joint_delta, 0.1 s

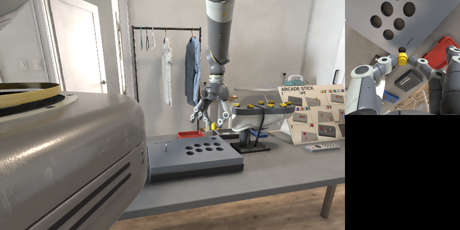R joints 19 63 25 66 -44 66 -78, 752 -71 138, 0 0 -100, 38 93 0, 21, tips 0 -24 175, 30 100 175, 0 21 177, -30 100 175. Torso joints 851. Base. Camera 10 -178 377, 89 37 -27, 38 -93 -2

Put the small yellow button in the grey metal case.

R496519496490500488505485t500511497i500500500m500484494r500500500
